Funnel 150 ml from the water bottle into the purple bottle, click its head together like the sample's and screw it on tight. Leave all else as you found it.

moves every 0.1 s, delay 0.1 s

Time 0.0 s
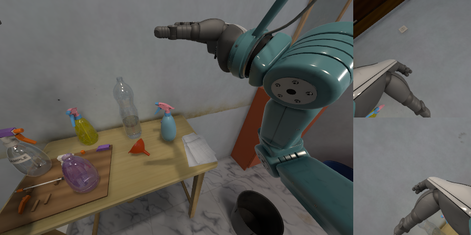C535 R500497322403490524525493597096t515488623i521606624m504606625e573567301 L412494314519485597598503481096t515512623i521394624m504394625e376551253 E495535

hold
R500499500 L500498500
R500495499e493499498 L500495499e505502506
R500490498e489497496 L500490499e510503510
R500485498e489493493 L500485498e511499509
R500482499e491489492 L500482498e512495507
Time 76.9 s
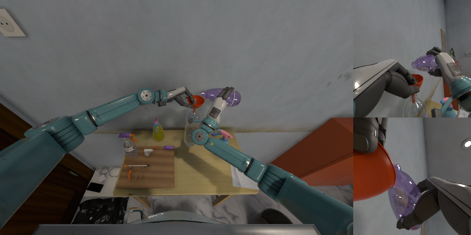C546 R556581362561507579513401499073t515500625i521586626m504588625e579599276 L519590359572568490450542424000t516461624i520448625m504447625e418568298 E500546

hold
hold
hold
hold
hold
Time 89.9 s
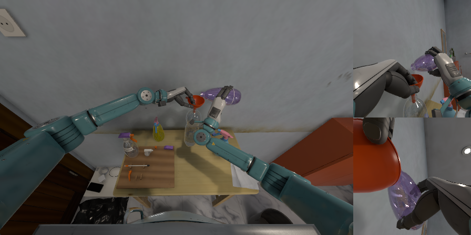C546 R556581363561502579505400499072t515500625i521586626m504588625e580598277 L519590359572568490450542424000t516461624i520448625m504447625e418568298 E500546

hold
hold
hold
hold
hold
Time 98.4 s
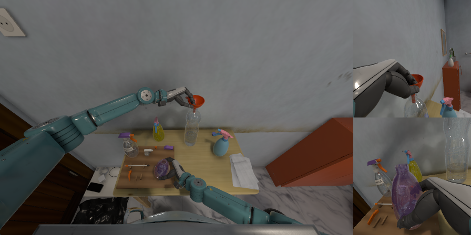C546 R482663311415553506507500600072t515501625i522587626m504588626e577612247 L519590359572568490450542424000t516461624i520448625m504447625e418568298 E500546

hold
hold
hold
hold
hold
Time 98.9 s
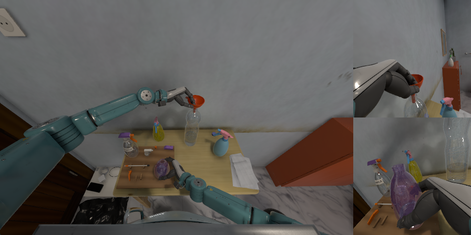C546 R482663311415553506507500600072t515501625i522587626m504588626e577612247 L519590359572568490450542424000t516461624i520448625m504447625e418568298 E500546

hold
hold
hold
hold
hold
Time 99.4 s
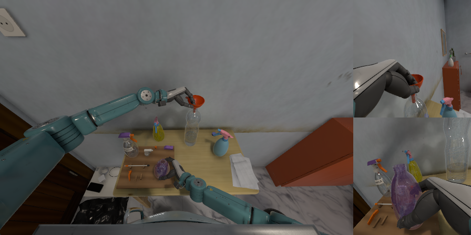C546 R482663311415553506507500600072t515501625i522587626m504588626e577612247 L519590359572568490450542424000t516461624i520448625m504447625e418568298 E500546

hold
hold
hold
hold
hold
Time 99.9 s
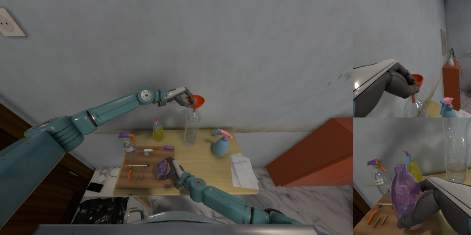C546 R482663311415553506507500600072t514501625i522587626m504588626e577612247 L519590359572568490450542424000t516461624i520448625m504447625e418568298 E500546

hold
hold
hold
hold
hold
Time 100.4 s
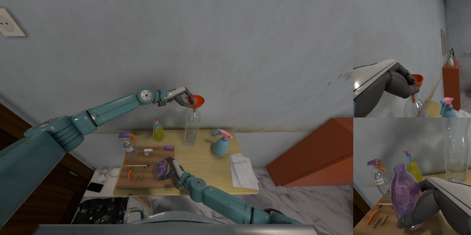C546 R482663311415553506507500600072t514501625i522587626m504588626e577612247 L519590359572568490450542424000t516461624i520448625m504447625e418568298 E500546

hold
hold
hold
hold
hold
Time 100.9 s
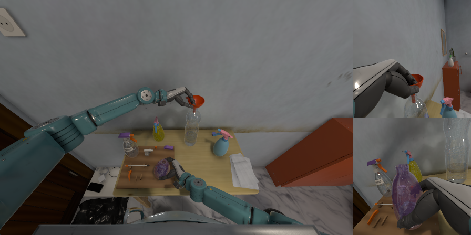C546 R482663311415553506507500600072t514501625i522587626m504588626e577612247 L519590359572568490450542424000t516461624i520448625m504447625e418568298 E500546

hold
hold
hold
hold
hold
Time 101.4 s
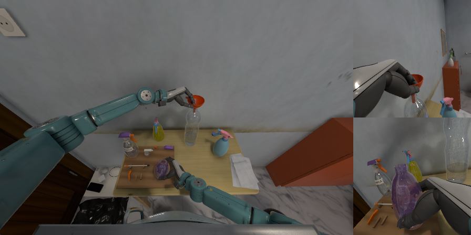C546 R482663311415553506507500600072t514501625i522587626m504588626e577612247 L519590359572568490450542424000t516461624i520448625m504447625e418568298 E500546

hold
hold
hold
hold
hold
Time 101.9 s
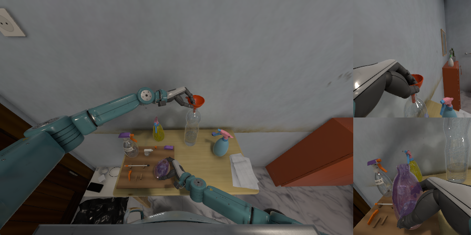C546 R482663311415553506507500600072t514501625i522587626m504588626e577612247 L519590359572568490450542424000t516461624i520448625m504447625e418568298 E500546

hold
hold
hold
hold
hold
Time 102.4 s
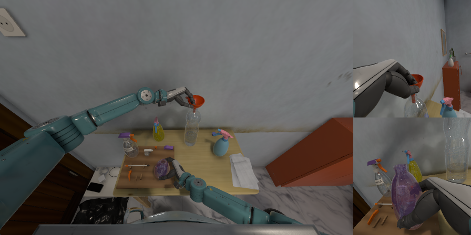C546 R482663311415553506507500600072t514501625i522587626m504588626e577612247 L519590359572568490450542424000t516461624i520448625m504447625e418568298 E500546

hold
hold
hold
hold
hold
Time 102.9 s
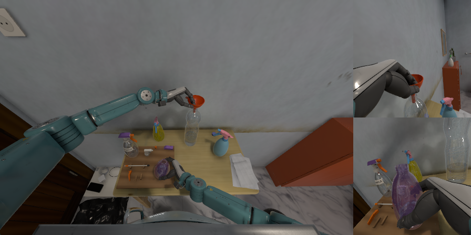C546 R482663311415553506507500600072t514501625i522587626m504588626e577612247 L519590359572568490450542424000t516461624i520448625m504447625e418568298 E500546

hold
hold
hold
hold
hold
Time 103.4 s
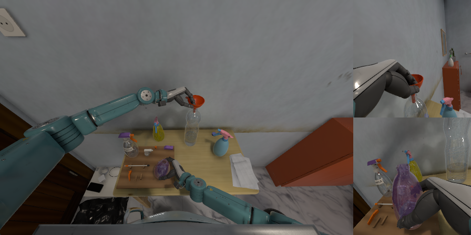C546 R482663311415553506507500600072t514501625i522587626m504588626e577612247 L519590359572568490450542424000t516461624i520448625m504447625e418568298 E500546

hold
hold
hold
hold
hold
